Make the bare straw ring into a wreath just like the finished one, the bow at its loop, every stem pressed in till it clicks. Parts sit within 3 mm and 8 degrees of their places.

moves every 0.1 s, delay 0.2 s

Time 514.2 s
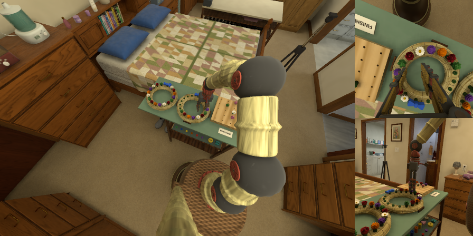C563 R553702373499600500400499502042e552555302

R553499498500504499500
R554499498500504499500
R554499498500503499500
R553499498500503499500
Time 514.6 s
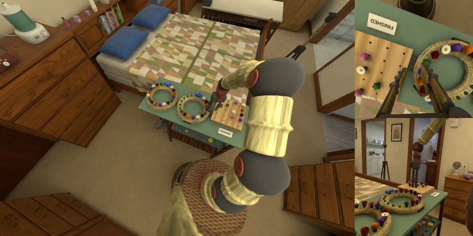C563 R575702372499600500400499507042e563556302

R553499497500503499500
R553499498500504499500
R552499498501504499500
R544499498500503500500
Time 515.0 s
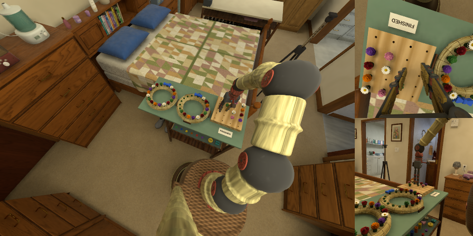C563 R598702372500600500401500512042e574559302

R535499498500502500500
R523501499
R514503498
R505505499
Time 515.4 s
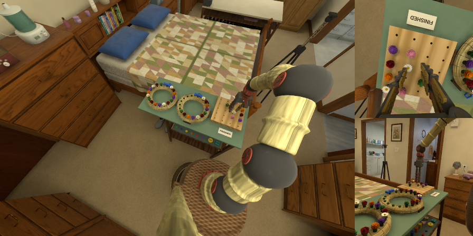C563 R615703371499600500401499516042e581562302

R501507499500501499500
hold
hold
hold
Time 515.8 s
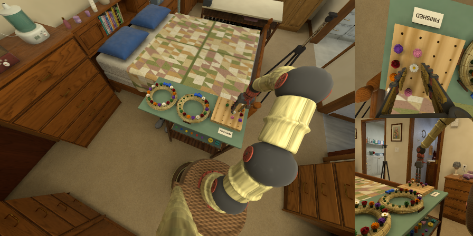C563 R618706371500600500401500517042e583564303

hold
hold
hold
hold
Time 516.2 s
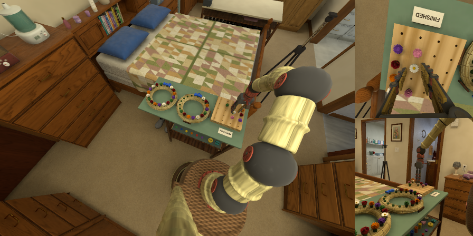C563 R617706371500600500401500517042e583563303

R499498500
hold
R499499499
Re502499506
hold
R500503499
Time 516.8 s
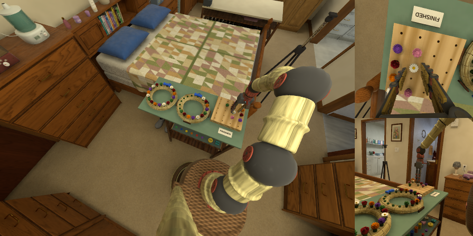C563 R617706371500600500401500517042e583563304

R500512499
R500518498
R500517499
R500511499
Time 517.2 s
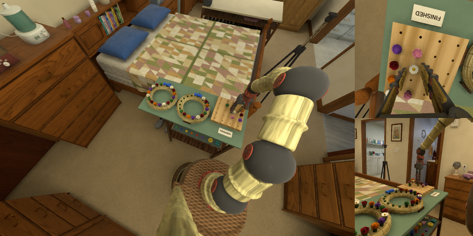C563 R617711371500600500401500517042e584566306

R499504499
hold
hold
R500499499500500500483
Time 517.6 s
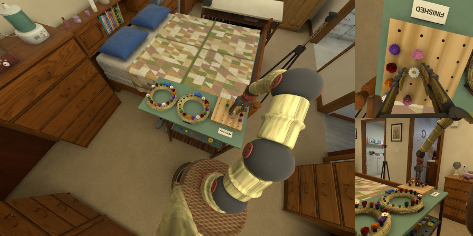C563 R617714371500600500401500517042e584568307

hold
hold
hold
hold
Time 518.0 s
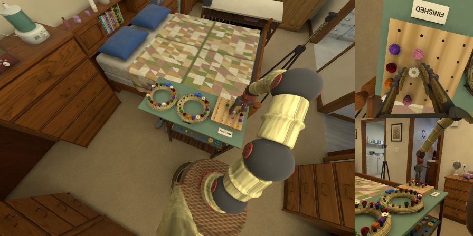C563 R617714371500600500401500517038e584568307

hold
hold
hold
R500495499501500500494
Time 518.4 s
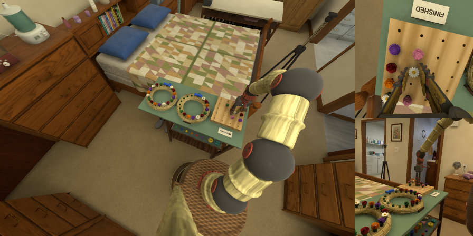C563 R617714371500600500401500517029e585568307

R500491499
R500484499
R499477499
R497472500
R492471500
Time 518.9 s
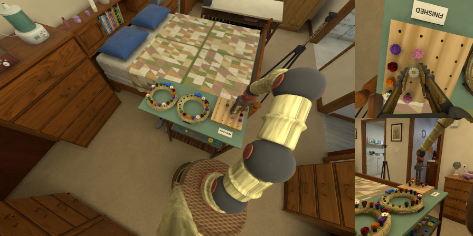C563 R617710371500600501401500517029e583564304

R483474501499500500500
R472479502
R460487503
R451493504
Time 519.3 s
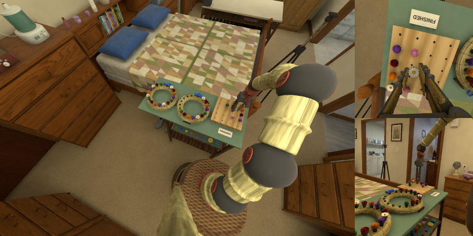C563 R614700371500600501401500517029e580559302

R446497505
R445497505
R445498504
R446497505
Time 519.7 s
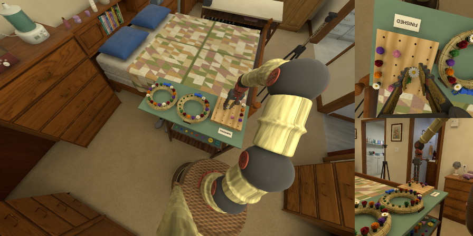C563 R595697374501600500401501517029e570555301

R447498505
R447498505
R446498505500501501500
R446497505
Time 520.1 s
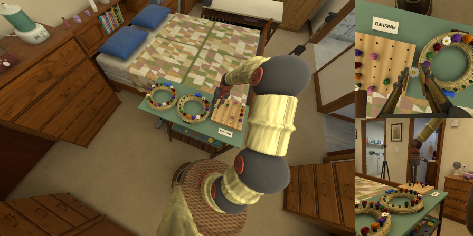C563 R572696376501600500401501517029e559554302

R446497505
R447497504
R447498504
R447498505
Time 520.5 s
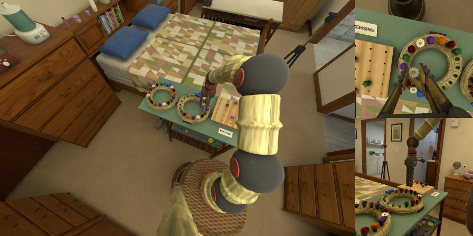C563 R546696379501600500402501518029e545554303

R446497505
R446497505
R451497504
R460498503
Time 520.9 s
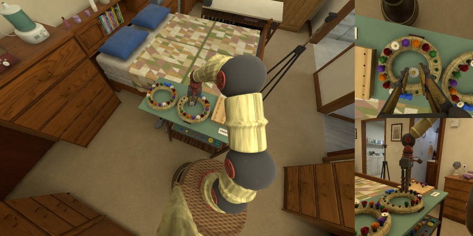C563 R523696382501600500402501518029e535556305

R472499502
R483502501
R491503501
R497506500501501500500
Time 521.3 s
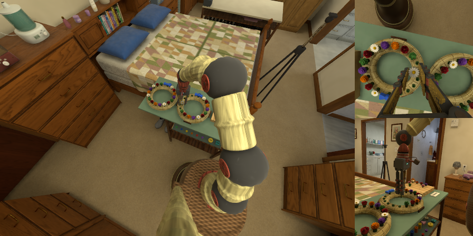C563 R508696384500600500402500518029e529559306

R500505499
R501502498500500500500
hold
hold
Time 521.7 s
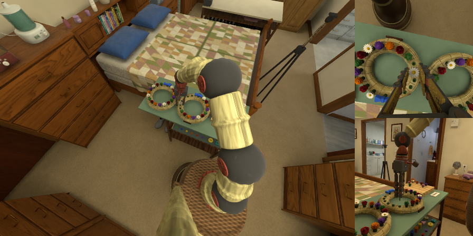C563 R506698384500600500402500518029e528560307

hold
hold
R502498498
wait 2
R501498499
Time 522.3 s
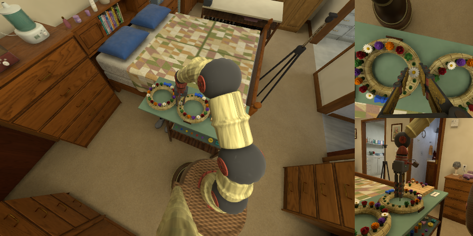C563 R506699384500600500402500518029e528560307

hold
hold
R500507499
R500516498
R500521498
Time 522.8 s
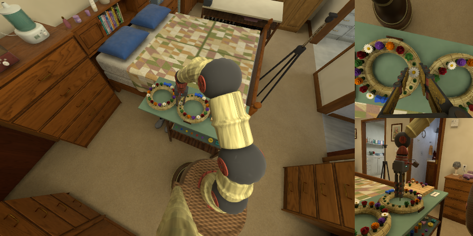C563 R506700384500600500402500518029e528561308

R501518499
R501516499
R501514499
R501514498
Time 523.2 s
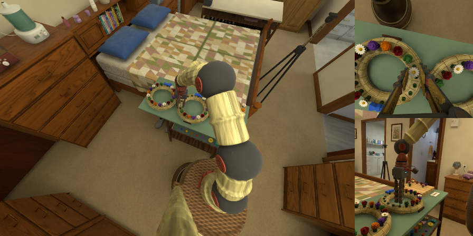C563 R506708384500600500402500518029e527565311

R501511498
R500506499
hold
hold
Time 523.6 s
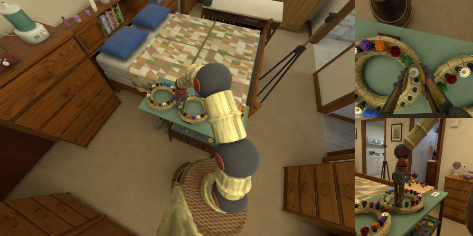C563 R506713384500600500402500518029e526568313

R501500499
R501499499500500500513
hold
hold
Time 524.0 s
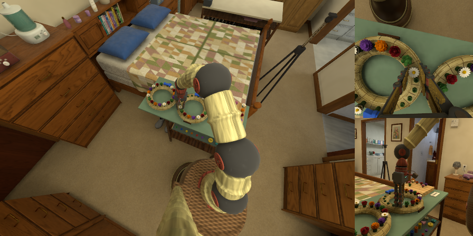C563 R506713384500600500402500518029e526568313

Re497500505
hold
hold
R500496498
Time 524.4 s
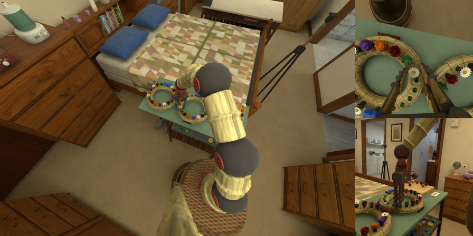C563 R506713384500600500402500518042e526568313

R501493498
R501488498
R501481499
R501476499
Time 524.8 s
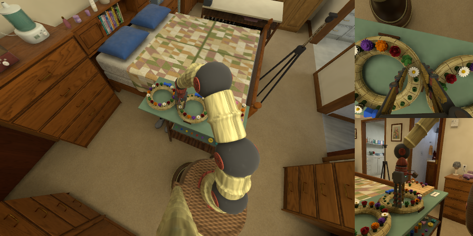C563 R506711384500600500402500518042e526566312

R505476499
R512481498500501500500
R523488499500502500500
R533494498500503500500
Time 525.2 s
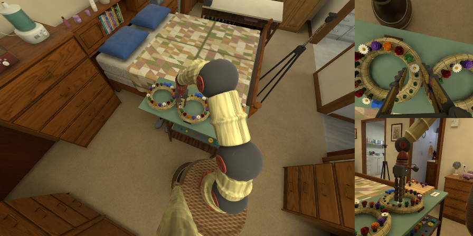C563 R509702384500600500402500519042e529561309

R543497496500503500500
R550497496500503500500
R554499496500504500500
R554499496500504500500
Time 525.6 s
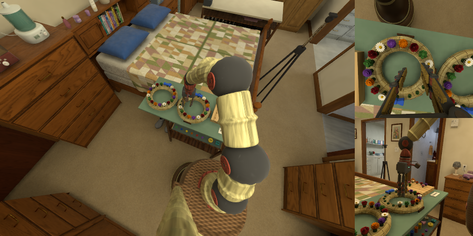C563 R522701383500600500402500522042e534559308

R554499496500504499500
R553499496500504499500
R553499496500504499500
R554499497500503499500
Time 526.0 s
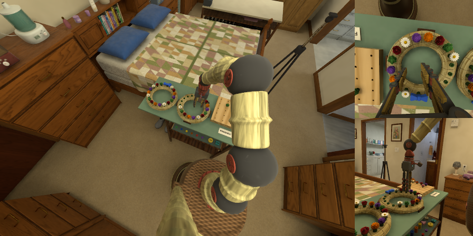C563 R548702381499600500404499529042e548558307

R554499497500503499500
R554498496500504499500
R553498496500504499500
R553499496500504499500
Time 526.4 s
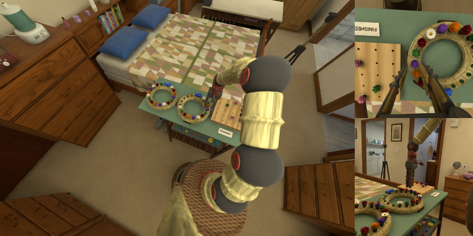C563 R570702380500600500406500534042e559558306

R553499496500504500500
R553499496500504500500
R554499497501504499500
R554500496500504499500
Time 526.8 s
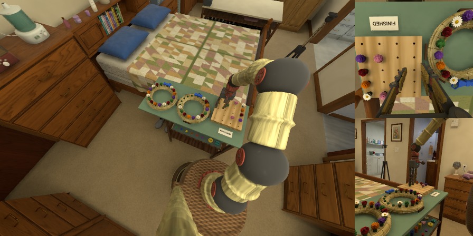C563 R592702379499600500408499539042e570560306

R553499496500503499500
R553498496500503499500
R553499497500504499500
R552499497500504499500
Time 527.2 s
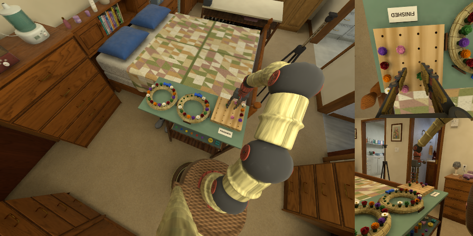C563 R615702377499600500410499544042e581563306

R544500497500503499500
R535499497501503499500
R522500498
R513503498500501499500
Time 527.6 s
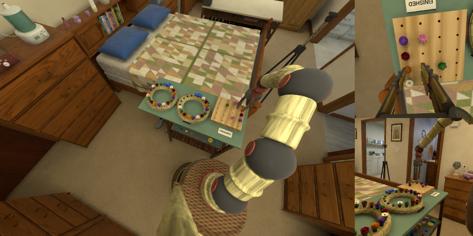C563 R634703376499600500412499548042e590568305

R504505499
R500507500
R499504500
hold
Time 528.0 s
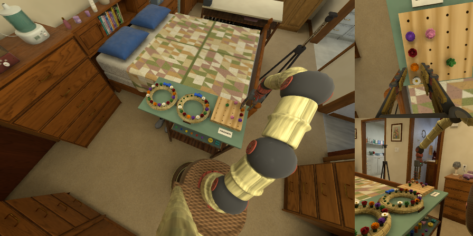C563 R637705376500600500413500549042e593570306

hold
hold
hold
hold
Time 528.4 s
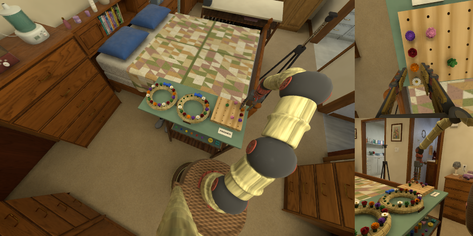C563 R638706376500600500413500549042e593570307

R498499499
R497499500
hold
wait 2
R499507499
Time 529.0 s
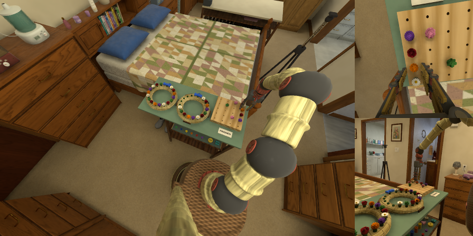C563 R637706376500600500413500549042e593570307

R499516499
R499519499
R500514500
R499507499
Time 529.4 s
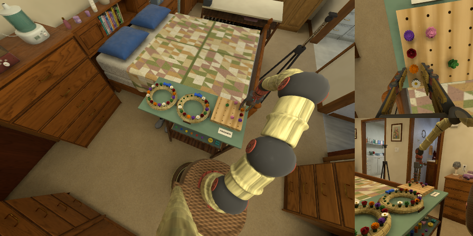C563 R637711376500600500413500549042e594574309

R499501498
hold
R499498499500500500483
hold
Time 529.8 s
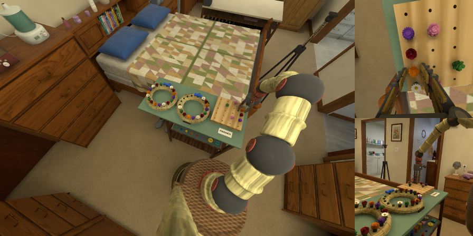C563 R637714376500600500413500549042e594575309

hold
hold
hold
hold
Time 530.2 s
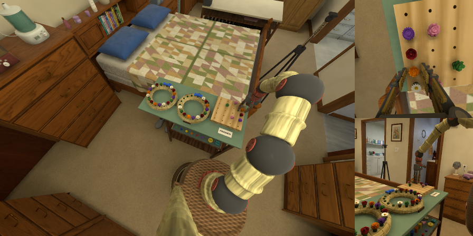C563 R637714376500600500413500549042e594575309

hold
hold
R499498499
R499494499500500500494
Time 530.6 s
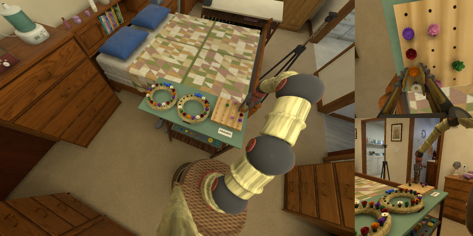C563 R637714376500600500413500549029e594575309

R499488499
R499479499
R498474499
R494471500
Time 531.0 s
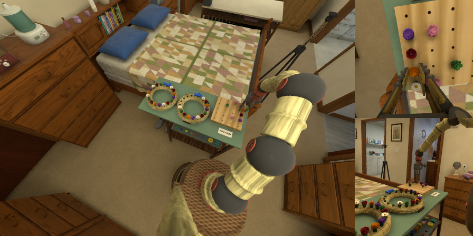C563 R637710376500600500413500549029e593573308

R488472501
R478477502
R467483503
R456490504
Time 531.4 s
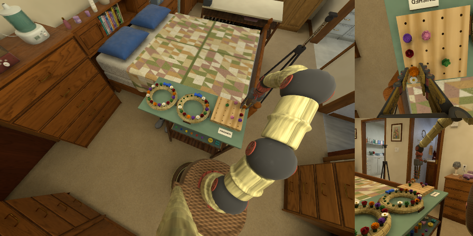C563 R632699377500600500413500549029e589566305

R449495506
R446497506
R446498506
R446497505
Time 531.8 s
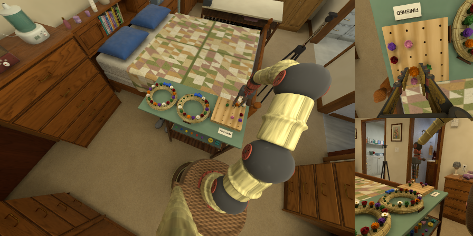C563 R612697380501600500413501549029e578561305

R447498505
R448497505
R448498505500501501500
R447497505
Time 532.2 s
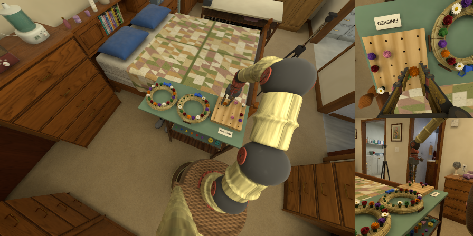C563 R590697382501600500413501549029e568558306

R447498505
R448498505
R448498505
R448497505
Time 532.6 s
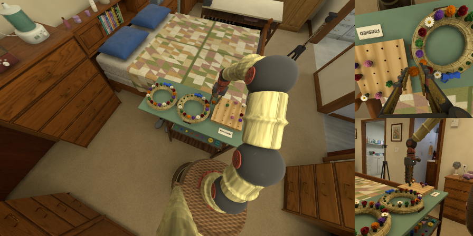C563 R567696385501600500413501550029e557558307

R448497505
R448498505
R448498506
R448497506501501500500
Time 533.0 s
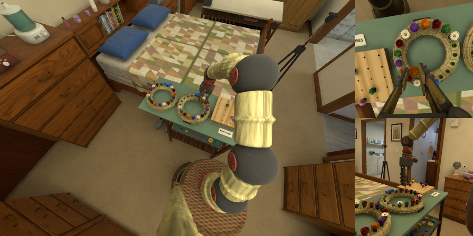C563 R545696388500600499413501550029e546558308

R448497506
R448498505
R450497505
R457497504
